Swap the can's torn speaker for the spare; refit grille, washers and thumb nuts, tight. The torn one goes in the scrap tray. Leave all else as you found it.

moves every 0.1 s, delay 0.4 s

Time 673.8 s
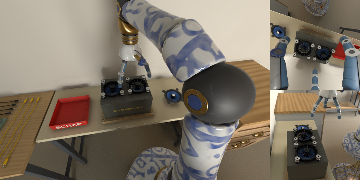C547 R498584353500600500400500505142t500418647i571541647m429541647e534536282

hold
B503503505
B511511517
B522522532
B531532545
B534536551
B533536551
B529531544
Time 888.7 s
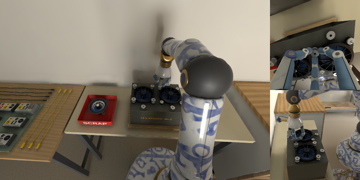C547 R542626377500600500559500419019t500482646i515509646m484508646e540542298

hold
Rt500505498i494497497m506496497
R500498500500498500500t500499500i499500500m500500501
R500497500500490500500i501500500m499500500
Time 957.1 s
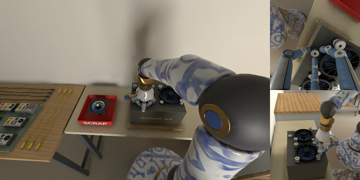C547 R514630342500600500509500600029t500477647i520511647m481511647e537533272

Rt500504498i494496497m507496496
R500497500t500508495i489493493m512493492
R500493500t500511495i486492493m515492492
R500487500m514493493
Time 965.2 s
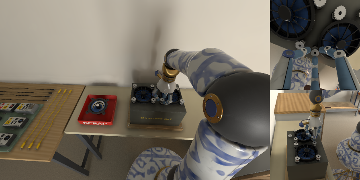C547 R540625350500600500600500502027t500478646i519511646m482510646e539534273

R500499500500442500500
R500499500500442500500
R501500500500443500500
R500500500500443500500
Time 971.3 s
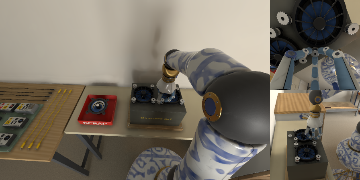C547 R540626350500600500534500406019t500482646i515509646m485509646e540534274

R500498500500490500500t500499500i501500500m500501500
R500498500500480500500t500499500i501501500m499501500
R500498500501464500500t500498500i501501500m499501500
R500499499501450500500i501500499m499501499
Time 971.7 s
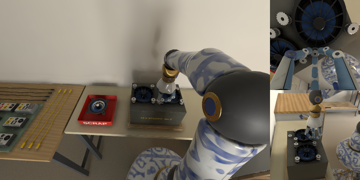C547 R540626350500600500533500406019t500482646i515509646m485509646e540534274

R500500499500443500500
R500500500500442500500
R500500500500442500500
R501499500500442500500
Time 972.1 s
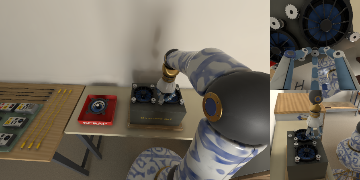C547 R540625350500600500560500420024t500480646i517511646m483510646e540534273

R500499500500442500500i501500501
R500500500500442500500
R500500500500442500500t500499500i501501501m499500501
R500500500500442500500t500498500i501501500m498501501
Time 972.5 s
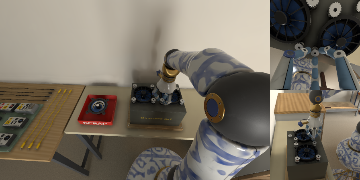C547 R540625350500600500600500490025t500479646i517511645m482511645e540534273

R500500500500442500500
R501500500501442500500i501500500
R500500500501442500500
R500500500500442500500
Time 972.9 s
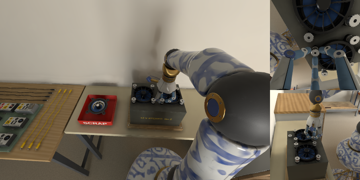C547 R540625350500600500580500560026t500479646i518511646m482511645e540534273

R500500500500442499500
R500499500500442499500
R500499500500442500500
R500500500500442500500
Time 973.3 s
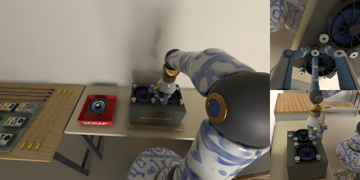C547 R540625350500600500497500600029t500477646i519511646m480511646e540534273

R500500500500442500500
R500500500500442500500
R500500500500443500500
R500500500501443500500
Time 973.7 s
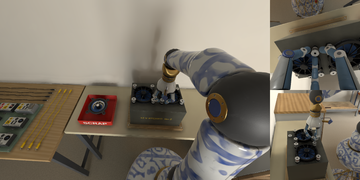C547 R540625350500600500423500564029t500477646i519511646m480511646e541534273

R500500500501442500500
R500500500500443499500
R500499500500449499500
R500499500500458500500
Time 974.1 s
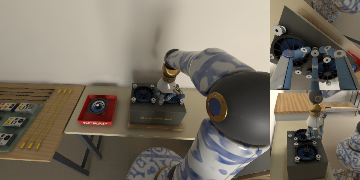C547 R540625350500600500400500495029t500477646i519511646m480511646e541534274

R500500500500475500500
R500500500500491500500
R500500500
hold
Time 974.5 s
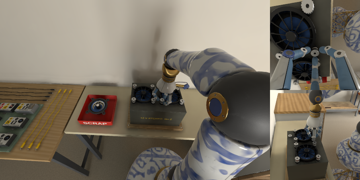C547 R540625350500600500442500418029t500477646i519511646m480511646e541534273

Rt500502500i498499500m502499500
Rt500504500i496498500m504498500
R500501500
R500502500500501500500t500504500i496498500m504498500
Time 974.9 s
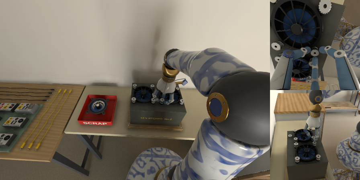C547 R540625350500600500462500408029t500477646i519511646m480511646e541534273

Rt500499500i499499500m504498500
R500501500500501500500t500502499i496498498m504497498
R500501500500503500500t500507497i491495495m509494495
R501501500500510500500t500511496i486493493m512492493
R501500500500519500500i487493493
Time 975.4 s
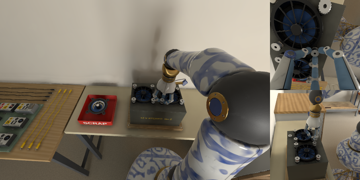C547 R540625350500600500461500408022t500481646i516510647m483510647e541534274

R500500500500535500500t500509496
R500500500500549500500i488493494m512493493
R500500500500556500500
R500500500500558500500
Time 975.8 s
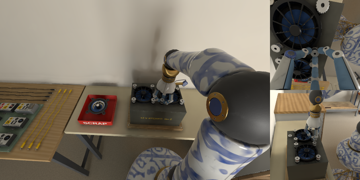C547 R540626350500600500455500411019t500482646i515509646m485509646e541534274

R501500500500558501500
R501500500500558501500
R500500500500558500500
R500500500499558500500
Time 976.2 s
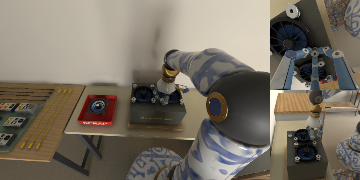C547 R540626350500600500411500455019t500482646i515509646m485509646e541534274

R500500500500558500500
R501500500500558500500
R501499499500558500500
R500500500500559501500
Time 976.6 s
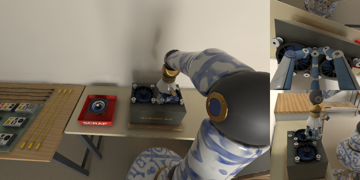C547 R540626350500600500407500537019t500482646i515509646m485509646e541534273

R500500500500559501500
R500500500500558500500
R500500500500558500500
R500499499500557500500
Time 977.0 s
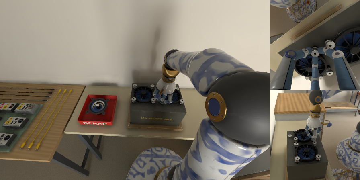C547 R540626350500600500456500590019t500482646i516509646m485509646e541534274

R500499499500558501500m511492494
R500500500500558500500
R500500500500558500500
R500499500500558500500
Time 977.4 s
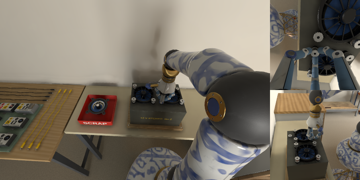C547 R540626350500600500548500588019t500482646i515508646m485509646e540534274

R500499500500558500500
R500500500500558500500
R500500500500558501500
R500499500500557501500
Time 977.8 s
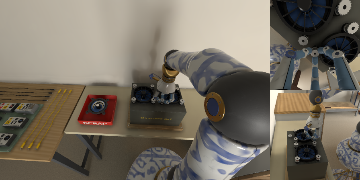C547 R540626350500600500598500522019t500482646i515508646m485509646e540534274

R500499500500551500500
R500499500500542500500
R500499500500525500500
hold
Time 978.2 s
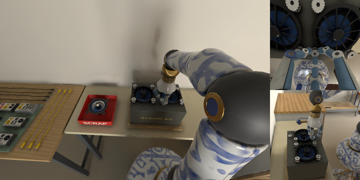C547 R540626350500600500581500442019t500482646i515509646m485509646e540534274

hold
R500500500500500500500
hold
R500499500t500507497i490495495m508494496
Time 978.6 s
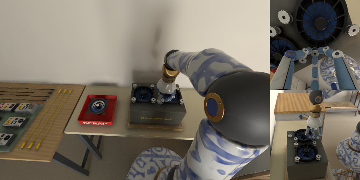C547 R540626350500600500535500406019t500482646i515509646m485509646e540534273

Rt500502499i497498499m503498499
R500499500500498500500t500499500i501500500m499500500
R500498500500490500500t500499500i501501500m499501500
R500498500500480500500t500498500i502501500m499501500
R500499500500464500500m499501500
R500500500500450500500
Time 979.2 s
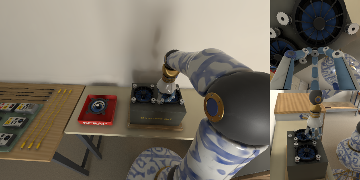C547 R540626350500600500534500406020t500481646i516509646m484509646e540534273

R500500500500443500500
R500499500500442500500i501501500m499501500
R501499500500442500500t500499500i502501500m498501500
R501500500500442500500
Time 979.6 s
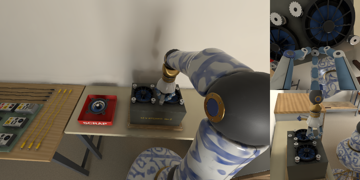C547 R540625350500600500567500426025t500479646i518510646m483510646e540534273

R500500500500442500500t500499500
R500500500501442500500t500499500
R500500500501442500500
R500500499500442500500
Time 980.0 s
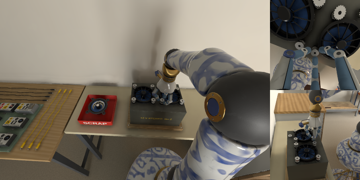C547 R540625350500600500600500501027t500479646i519511646m481511646e540534274

R500500500500442500500
R500500500500442500500
R500500500500442499500
R500500500500442499500
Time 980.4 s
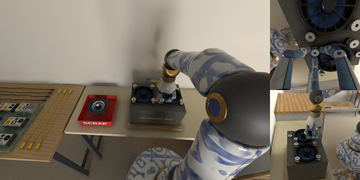C547 R540625350500600500573500568029t500478646i520511646m480512646e541534273

R500499500500442500500
R500499500500442500500
R500500500500442500500
R500500500500442500500
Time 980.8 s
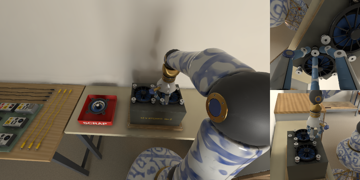C547 R540625350500600500486500599029t500477646i520511646m480512646e541534273

R500500500500442500500
R500500500500443500500
R500500500500443500500
R500500500501442500500
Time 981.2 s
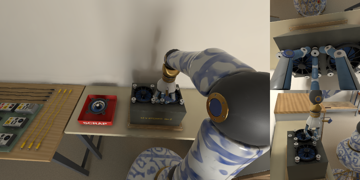C547 R540625350500600500423500564029t500477646i520511646m480512646e541534273

R500500500501441500500
R500499500500443499500
R500499500500449499500
R500500500500459500500
